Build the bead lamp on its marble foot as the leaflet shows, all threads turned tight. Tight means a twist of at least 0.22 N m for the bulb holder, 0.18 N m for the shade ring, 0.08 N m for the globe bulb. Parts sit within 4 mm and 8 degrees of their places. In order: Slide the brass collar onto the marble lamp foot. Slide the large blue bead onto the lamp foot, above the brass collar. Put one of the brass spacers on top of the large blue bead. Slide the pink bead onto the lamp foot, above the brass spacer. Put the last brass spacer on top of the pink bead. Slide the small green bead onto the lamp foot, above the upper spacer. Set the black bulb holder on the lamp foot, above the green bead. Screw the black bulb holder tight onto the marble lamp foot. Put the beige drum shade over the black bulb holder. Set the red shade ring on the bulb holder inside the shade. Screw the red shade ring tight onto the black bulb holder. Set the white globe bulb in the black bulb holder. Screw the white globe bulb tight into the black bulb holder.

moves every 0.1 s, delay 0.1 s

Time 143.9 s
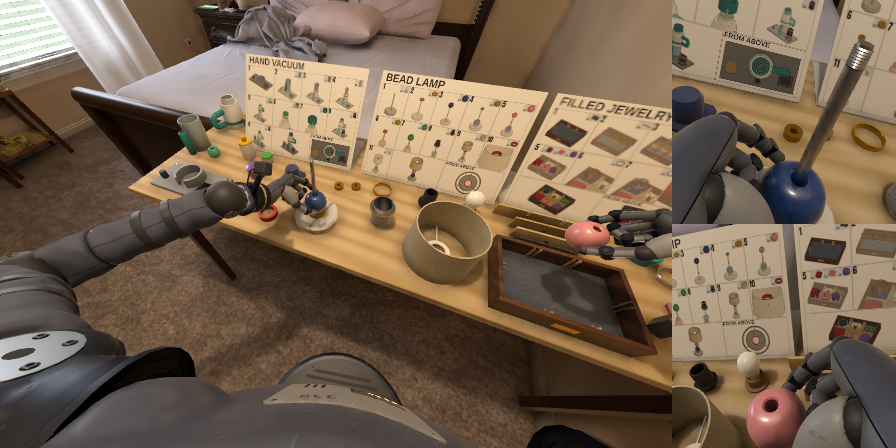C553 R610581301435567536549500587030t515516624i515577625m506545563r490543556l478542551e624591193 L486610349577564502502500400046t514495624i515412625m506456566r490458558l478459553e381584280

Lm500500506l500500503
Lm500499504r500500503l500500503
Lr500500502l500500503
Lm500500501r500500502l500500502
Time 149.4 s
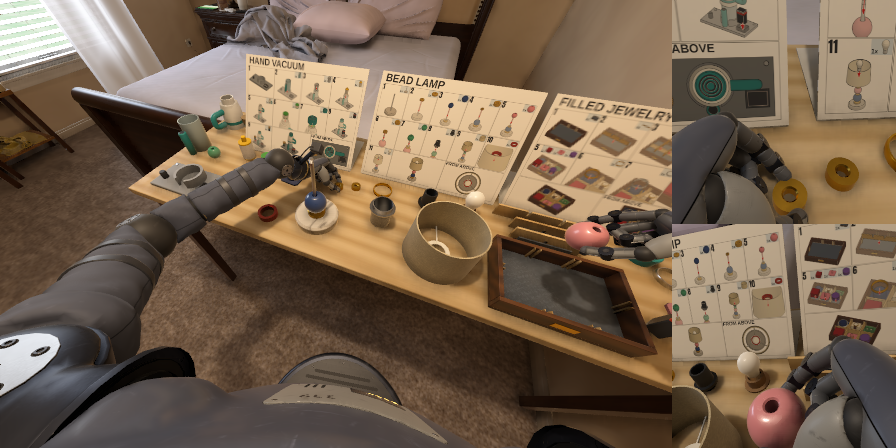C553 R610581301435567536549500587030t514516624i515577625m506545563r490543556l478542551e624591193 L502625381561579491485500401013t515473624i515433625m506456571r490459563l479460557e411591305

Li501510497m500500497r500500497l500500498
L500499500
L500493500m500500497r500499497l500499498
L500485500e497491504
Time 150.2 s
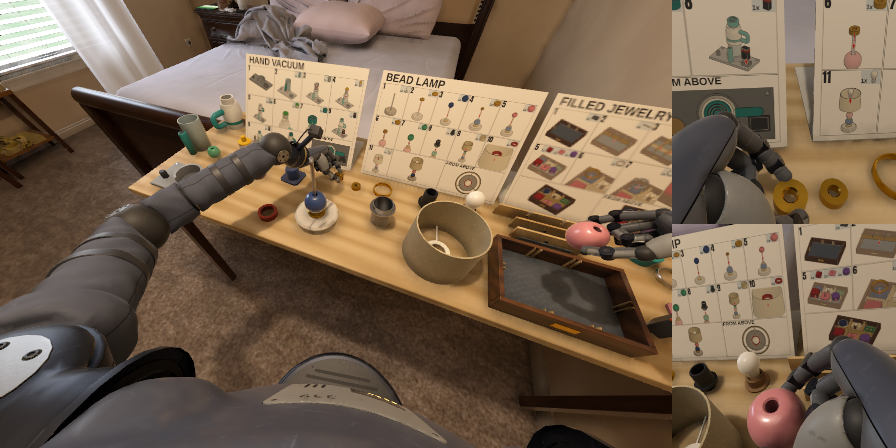C553 R610581301435567536549500587030t514516624i515577625m506545563r490543556l478542551e625591193 L502612381561579491485500401014t515474624i515434625m507456563r490458557l478458551e409586307

L495447487500496500500r500499499
L493449481500495500500
L490454474500494500500e483479497
L487458469499493500500
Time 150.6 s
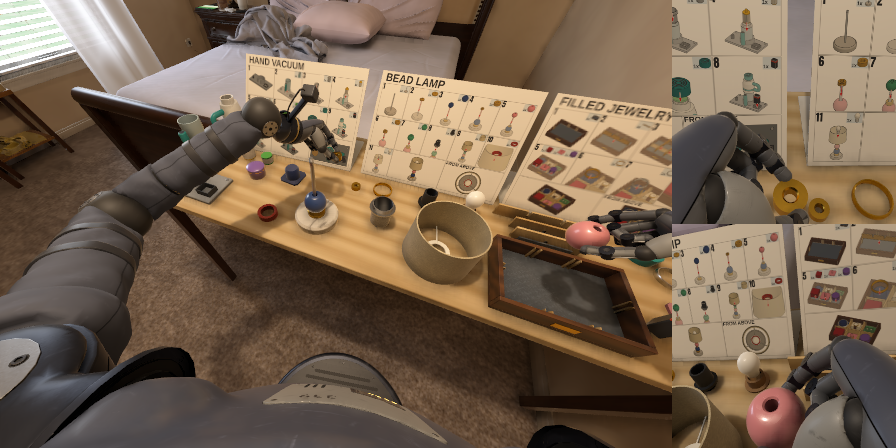C553 R610581301435567536549500587030t516516624i515577625m506545563r490543556l478542551e624591193 L500590374562579496492501400014t515474624i515434625m507455563r490457556l478458551e405578308

L482461466499493500500
Rt500513498 L480464464500495500500
L478469463
L478476464500499501500
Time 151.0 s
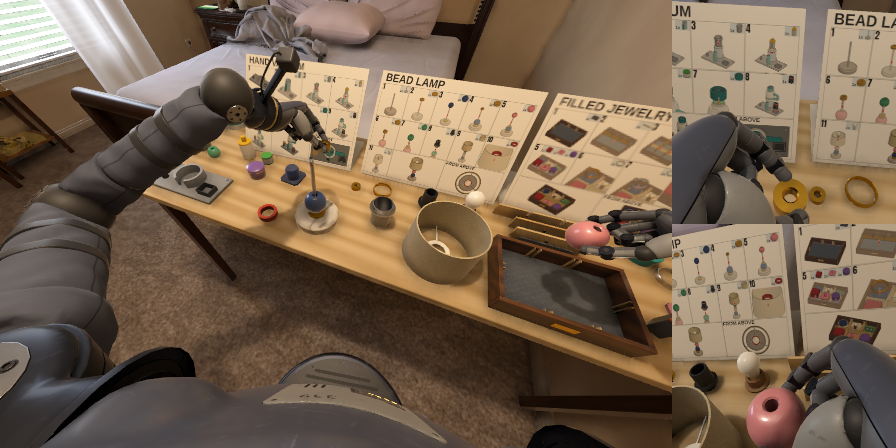C553 R610581301435567536549500587030t515516624i515577625m506545563r490543556l478542551e624591193 L492573359562579502501501400014t515474624i515434625m507455563r490457556l478458551e396570304

L484489473
L491501483499500500500
L496505493
hold
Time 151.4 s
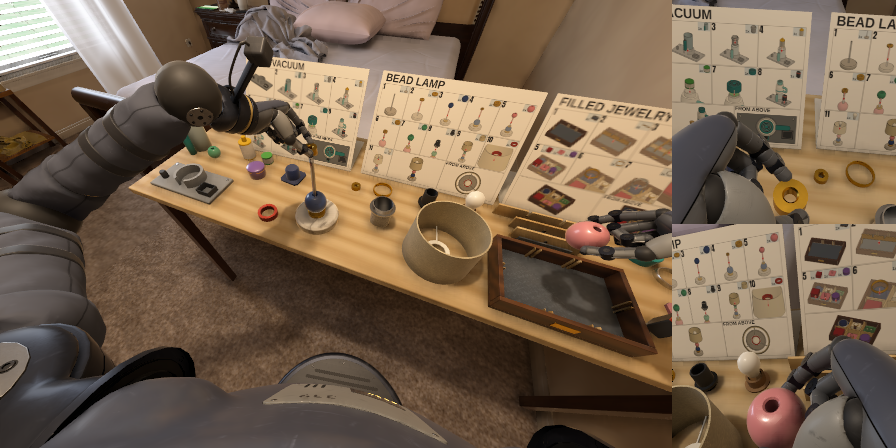C553 R610581301435567536549500587030t515516624i515577625m506545563r490543556l478542551e625591193 L486570349561579502503501400014t515474624i515434625m507455563r490457556l478458551e388567298

hold
hold
L501503499
L501507499
L501508500
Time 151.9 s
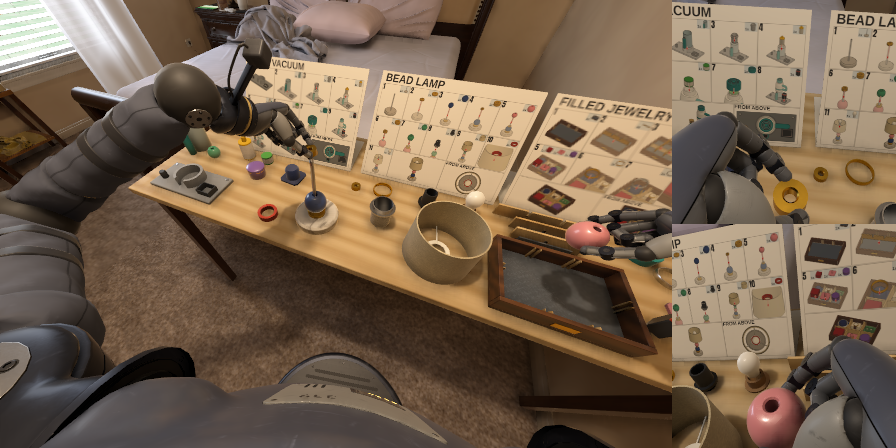C553 R610581301435567536549500587030t515516624i515577625m506545563r490543556l478542551e624591193 L486570349561579502502501400014t515474624i515434625m507455563r490457556l478458551e388567297

L500507500
L500507500
L500508500
L500512500
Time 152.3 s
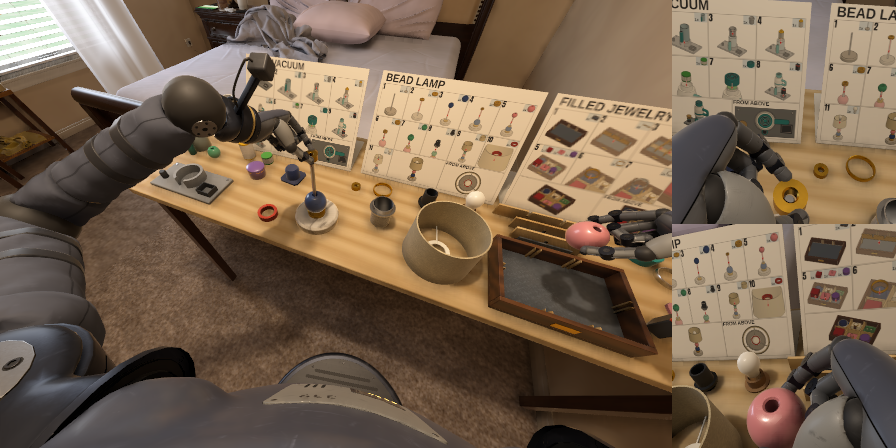C553 R610581301435567536549500587030t515516624i515577625m506545563r490543556l478542551e624591193 L486574349561579502502501400014t515474624i515434625m507455563r490457556l478458551e388569296

L499518500
L499527500
L500533500e495509491
L500536499
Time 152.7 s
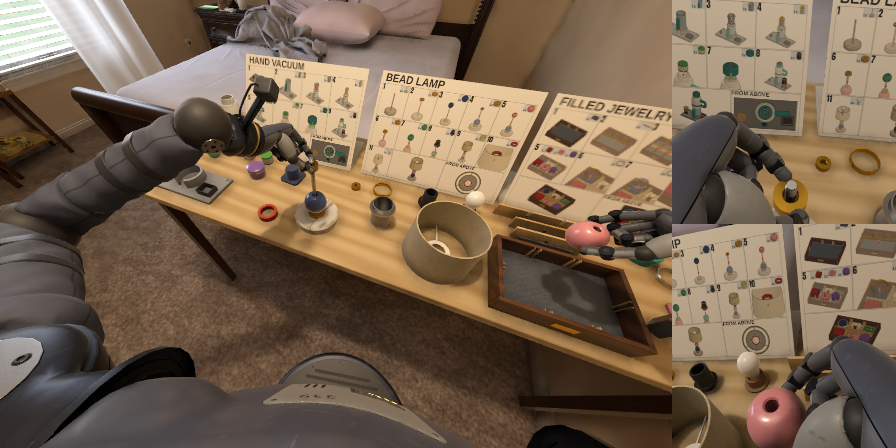C553 R610581301435567536549500587030t515516624i515577625m506545563r490543556l478542551e624591193 L486582349561579502502500400014t515474624i515434625m507455563r490457556l478458551e386572294

L500536499
L500530500
L500521500
L500513500
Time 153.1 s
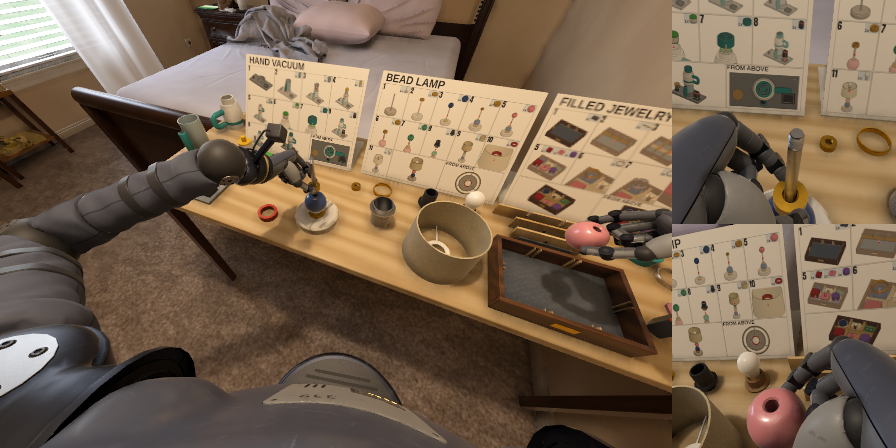C553 R610581301435567536549500587030t515516624i515577625m506545563r490543556l478542551e624591193 L486597349561579502502500400014t515474624i515434625m507455563r490457556l478458551e385577290

L500509500t500492498i501507498
L500504500t500497500i500502500
Lt500501500i500499500
Lt500502500i500498500
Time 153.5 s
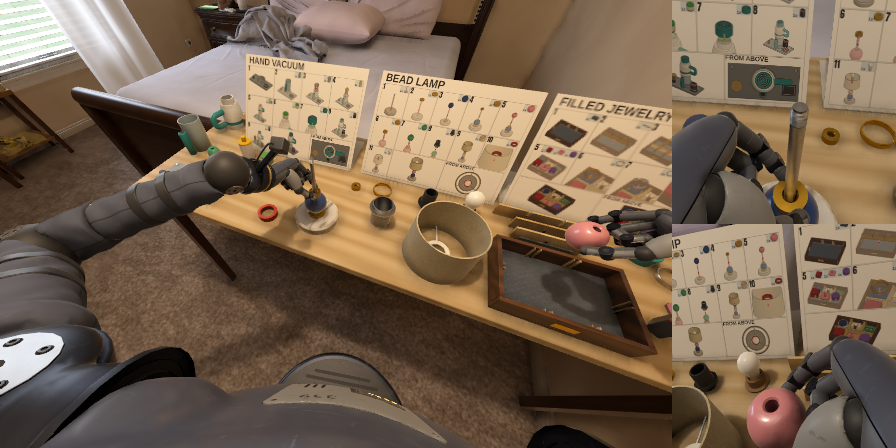C553 R610581301435567536549500587030t515516624i515577625m506545563r490543556l478542551e624591193 L487601349562579502502501400014t515474624i515433625m507455563r490457556l478458551e385578289

Lt500503500i500497500
Lt500504500i500496500
Lt500506500i500494500m500501505r500500503l500502504
Lm500502507r500501504l500501503
Lm500501507r500502507l501502506
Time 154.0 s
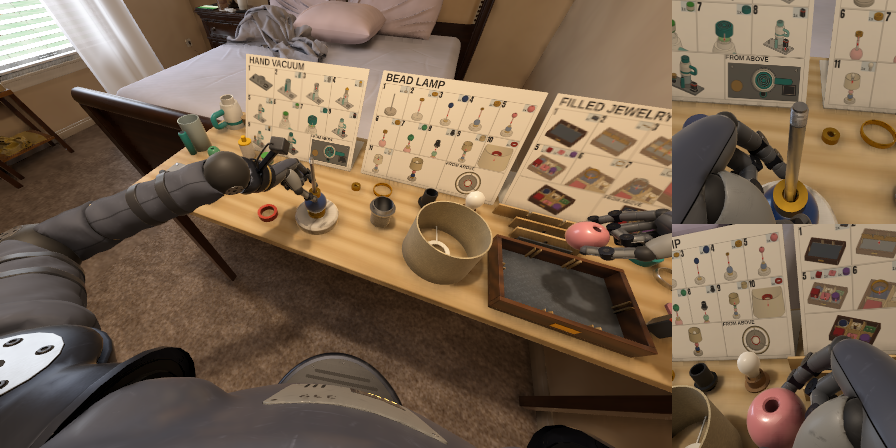C553 R610581301435567536549500587030t515516624i515577625m506545563r490543556l478542551e624591193 L486601349561579502502501400022t515479624i515428625m507456564r490457557l478459552e385578289

Lm500500506r500501504l500500503
Lr500499503l500500503
Lr500500502l500500502
Lm500500501r500500502
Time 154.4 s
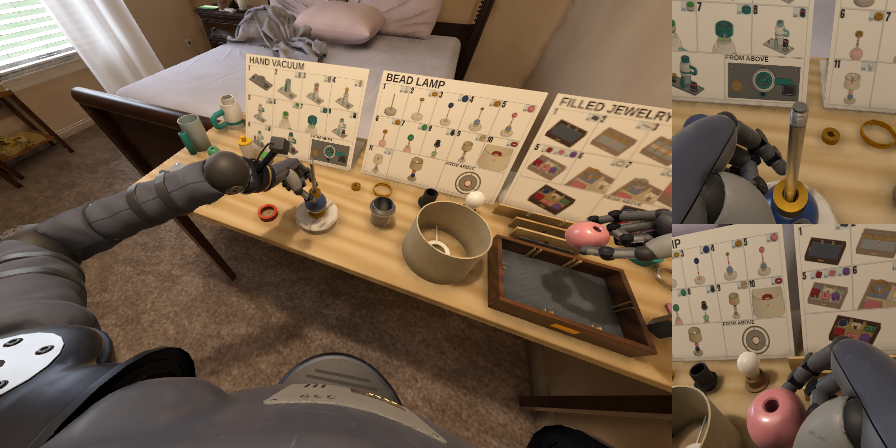C553 R610581301435567536549500587030t515516624i515577625m506545563r490543556l478542551e624591193 L486601349561579502502501400026t515482624i515425625m507457573r490458563l478460557e385578289

hold
Lr500501501l501500501
Lr500501501
Re497511507 Lr500501501l501501501
Re493522515
Re491526520
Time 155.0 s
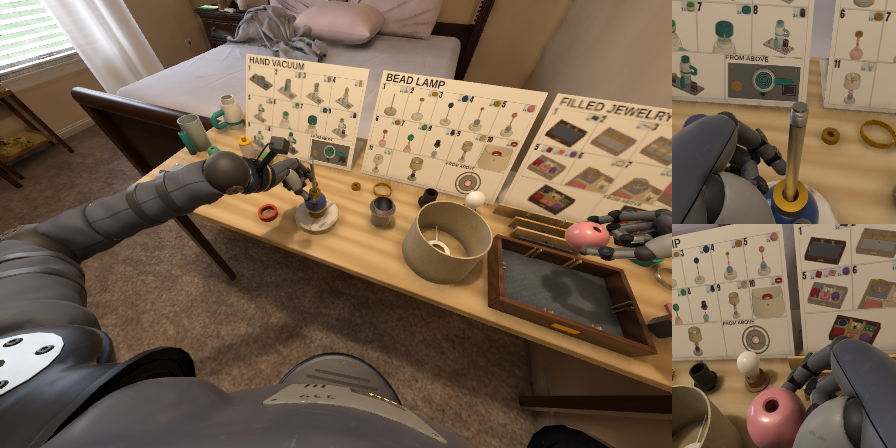C553 R610581301435567536549500587030t515516624i515577625m506545563r490543556l478542551e624593194 L487601349561579502502501400026t515482624i515425625m507457574r490460566l479461559e385578289

Re490525522
Re489524523
Re489523525
Re488522527
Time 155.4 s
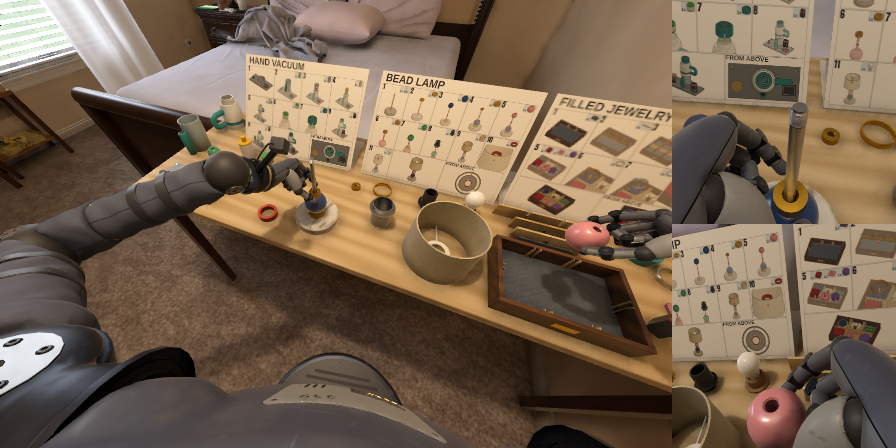C553 R610581301435567536549500587030t515516624i515577625m506545563r490543556l478542551e619604203 L486601349561579502502501400026t515482624i515425625m507457574r490460566l479461560e385578289

Re488520528
Re492512519
hold
hold
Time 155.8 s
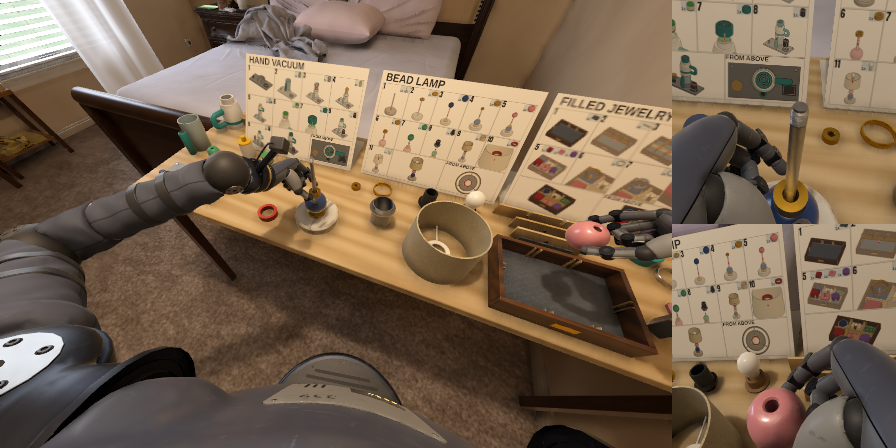C553 R610581301435567536549500587030t515516624i515577625m506545563r490543556l478542551e615612214 L486601349561579502502501400026t515482624i515425625m507457574r490460566l479461560e385578289

R491497503 L495496499
R481494507 L489492500
R469486511500501500500 L481486500
R460478514 L473482501
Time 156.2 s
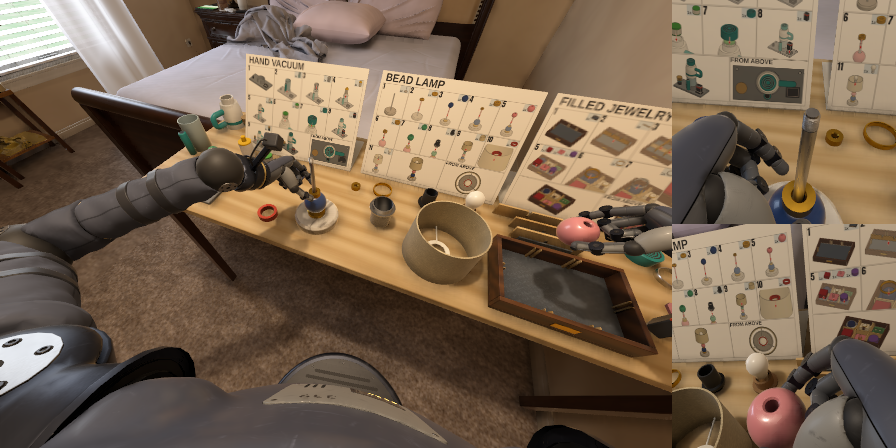C553 R605579303435567536549501587030t515516624i515577625m506545563r490543556l478542551e615612215 L483599349561579502502500400026t515482624i515425625m507457574r490460566l479461560e383577288

R457472515t503513499 L465482506500496498500
R458468514e525470528 L460487512500491495500
R458466514e527462531 L458495518501488493500
R459466513e526454532 L458501523501486492500
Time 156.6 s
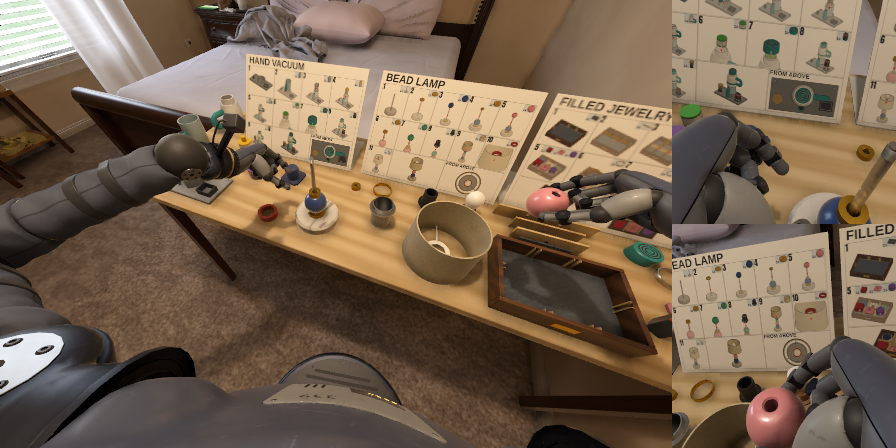C553 R586567309435567537550501587030t516516625i515577625m506545563r490543556l478542551e624602224 L468592353565576508511501401026t515482624i515425625m507457574r490460566l479461560e375569279

R463470511500499500500t500514498e523451528 L462502523501487493500
R468473510e518453525 L466502520501489495500
R471476509e511459527 L469501518501490496500
R469476509 L470501518502491496500
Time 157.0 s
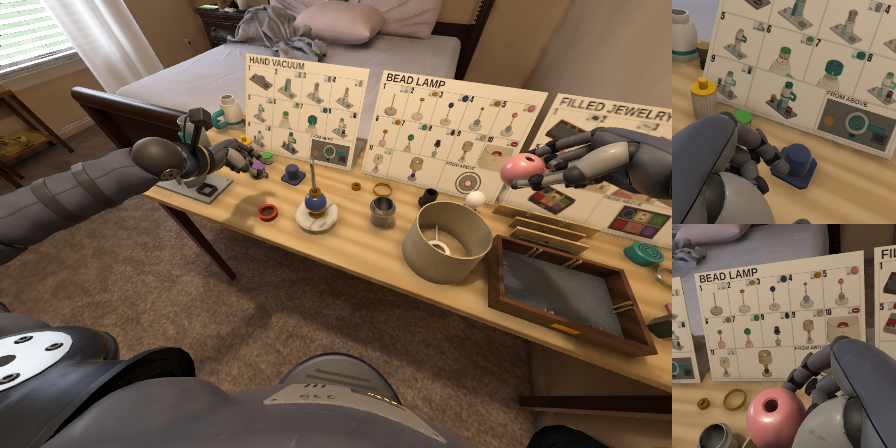C553 R571555314435567536549501587030t515516625i515577625m506545563r490543556l478542551e634581237 L452593363569569521529500404026t515482624i515425625m507457574r490460566l479461560e371564271

R466476509 L470501518502491496500
R460478511 L473501515501491497500
R454481512500501500500 L479501511500493498500
R450486511501502500500 L488501507500496498500
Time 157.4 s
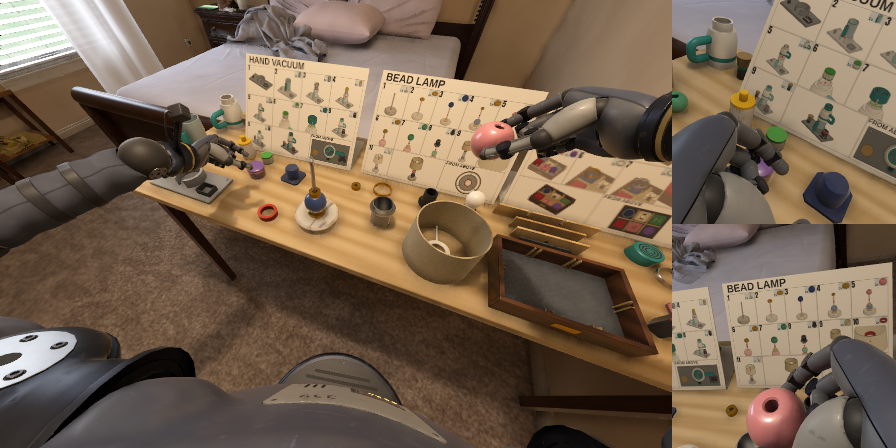C553 R555545318435567536549501587030t515516625i515577625m506545563r490543556l478542551e630571258 L440593370569565531541500409026t515482624i515425625m507457574r490460566l479461560e369562267

R447492511501503500500e469469549
R447500513500503500500e472465538
R449506514500504500500e470466533
R450511517500505501500e464476533
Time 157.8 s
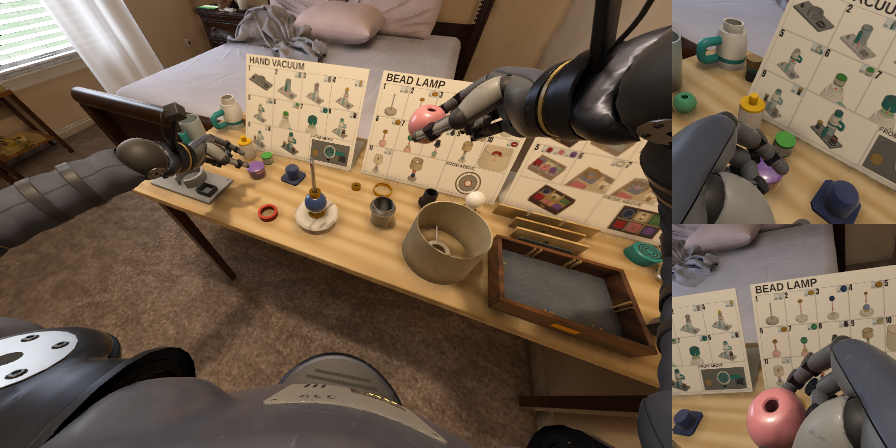C553 R532544324437567539553500585030t515516625i515577625m506545563r490543556l478542551e617559281 L438593371569564533543500410026t515482624i515425625m507457574r490460566l479461560e369562267

R451513520500506501500e459483532
R452514522500506500500e458482528 L500500500
R453514524500506500500e458484524
R455515526500506500500
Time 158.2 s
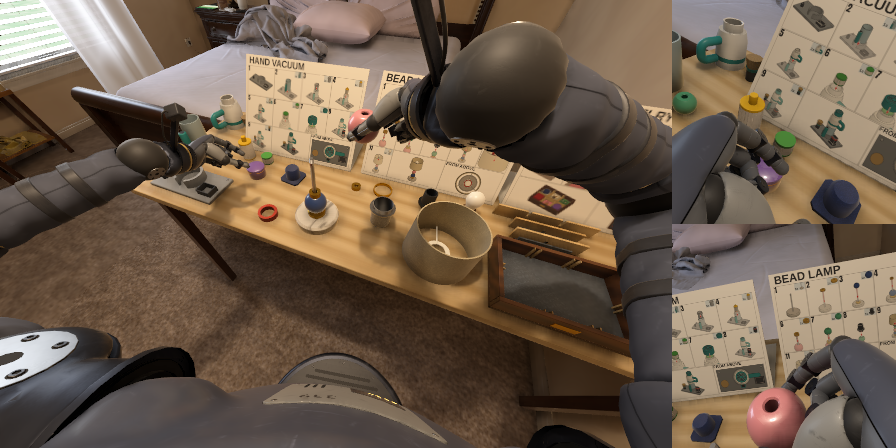C553 R510550333441567545560500580030t515516625i515577625m506545563r490543556l478542551e600549294 L438593371569564533543500410026t515482624i515425625m507457574r490460566l479461560e369562267

R457518528500506500500
R462523527500506501500
R467530524500505501500e467510510
R478530517500503501500e477512506 Le499496499
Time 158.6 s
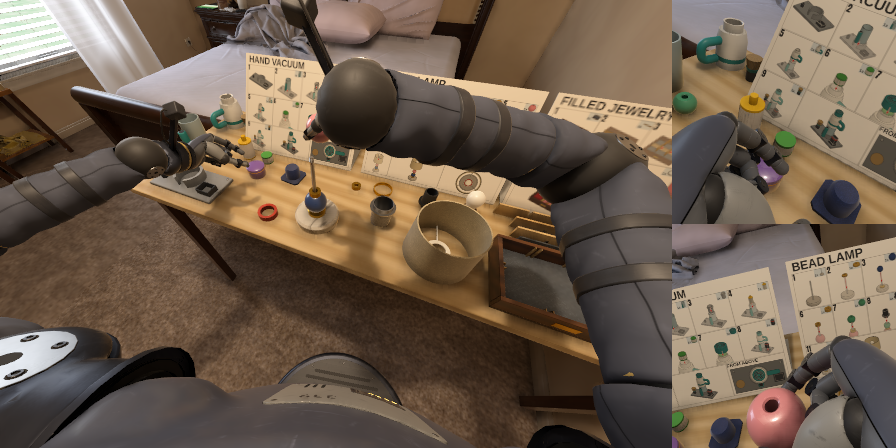C553 R493558345445567550567500574030t515516625i515577625m506545563r490543556l478542551e580548302 L438593371569564533543500410026t515482624i515425625m507457574r490460566l479461560e369562267

R490524509500502501500
R498516502
R500507500500500500500
hold
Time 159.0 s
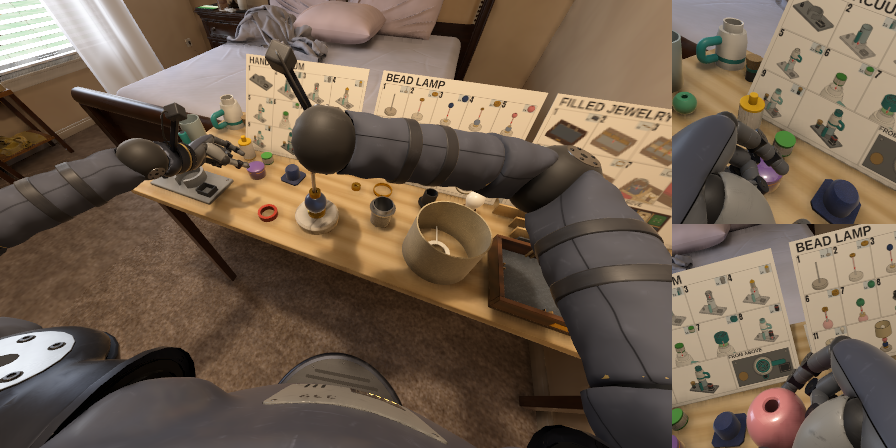C553 R488568348446567551569501572030t515516625i515577625m506545563r490543556l478542551e574554304 L438593371569564533543500410026t515482624i515425625m507457574r490460566l479461560e369561267

hold
R501500500
R501504500
R501507500
